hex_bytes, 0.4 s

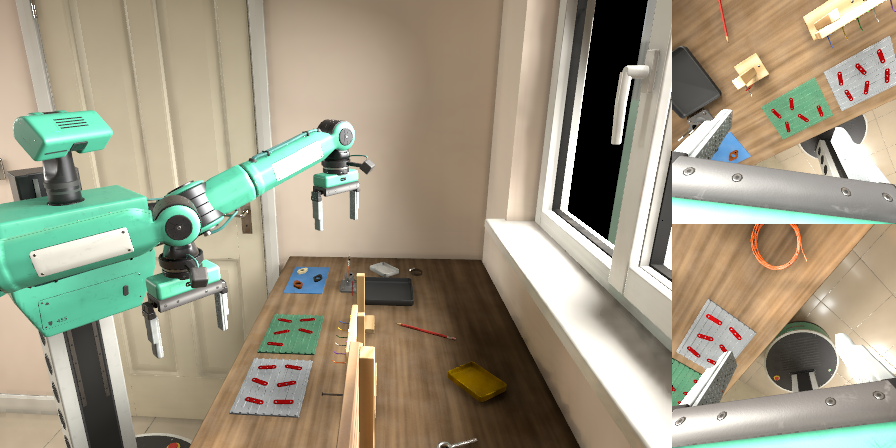R -258 421 706, 0 100 0, -72 0 -69, 110. L -4 338 1102, 0 100 0, -72 0 -69, 110. Base. Camera 679, -1 30 95, 100 2 0

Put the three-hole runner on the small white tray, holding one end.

8037F88028008008000007F97F68048008008000005F56E95E0
